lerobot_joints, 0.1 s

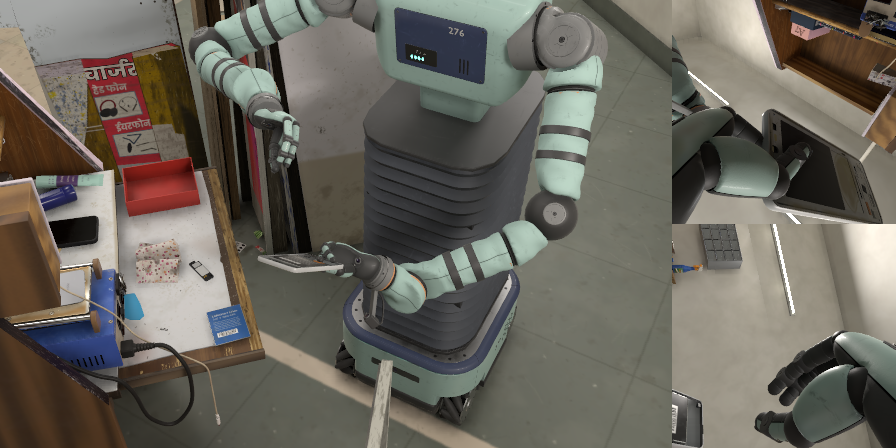R joints 42 61 -34 126 5 -18 39, 536 -98 287, 82 39 -42, 6 68 73, 17, tips 13 25 105, 18 54 106, 3 54 105. L joints 49 24 -62 66 24 71 -123, 581 8 158, 76 -7 65, 26 94 -20, 0, tips 34 -49 95, 17 -40 104, 4 -25 95. Torso joints 190. Camera 1336 476 1034, -64 -38 -67, -50 87 -1
{"right_j1.pos": 41.6, "right_j2.pos": 61.0, "right_j3.pos": -33.8, "right_j4.pos": 126.2, "right_j5.pos": 4.7, "right_j6.pos": -18.4, "right_j7.pos": 39.1, "right_grip.pos": 21, "right_thumb_x.pos": 12.6, "right_thumb_y.pos": 24.8, "right_thumb_z.pos": 104.6, "right_index_x.pos": 17.6, "right_index_y.pos": 53.9, "right_index_z.pos": 105.7, "right_middle_x.pos": 3.4, "right_middle_y.pos": 54.1, "right_middle_z.pos": 105.2, "left_j1.pos": 48.8, "left_j2.pos": 24.0, "left_j3.pos": -62.5, "left_j4.pos": 66.5, "left_j5.pos": 24.3, "left_j6.pos": 71.4, "left_j7.pos": -123.1, "left_grip.pos": 0, "left_thumb_x.pos": 34.0, "left_thumb_y.pos": -48.5, "left_thumb_z.pos": 95.0, "left_index_x.pos": 16.5, "left_index_y.pos": -39.8, "left_index_z.pos": 104.4, "left_middle_x.pos": 4.4, "left_middle_y.pos": -25.4, "left_middle_z.pos": 94.9, "t1.pos": 190.4}

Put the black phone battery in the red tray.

{"right_j1.pos": 47.3, "right_j2.pos": 55.4, "right_j3.pos": -35.8, "right_j4.pos": 127.5, "right_j5.pos": 15.9, "right_j6.pos": -39.7, "right_j7.pos": 44.5, "right_grip.pos": 21, "right_thumb_x.pos": 12.6, "right_thumb_y.pos": 24.8, "right_thumb_z.pos": 104.9, "right_index_x.pos": 17.6, "right_index_y.pos": 54.1, "right_index_z.pos": 105.7, "right_middle_x.pos": 3.4, "right_middle_y.pos": 54.3, "right_middle_z.pos": 105.3, "left_j1.pos": 48.2, "left_j2.pos": 21.8, "left_j3.pos": -61.4, "left_j4.pos": 65.3, "left_j5.pos": 26.6, "left_j6.pos": 73.2, "left_j7.pos": -121.4, "left_grip.pos": 0, "left_thumb_x.pos": 23.0, "left_thumb_y.pos": -76.1, "left_thumb_z.pos": 70.8, "left_index_x.pos": 13.3, "left_index_y.pos": -7.1, "left_index_z.pos": 79.6, "left_middle_x.pos": 4.4, "left_middle_y.pos": -25.2, "left_middle_z.pos": 94.8, "t1.pos": 190.8}
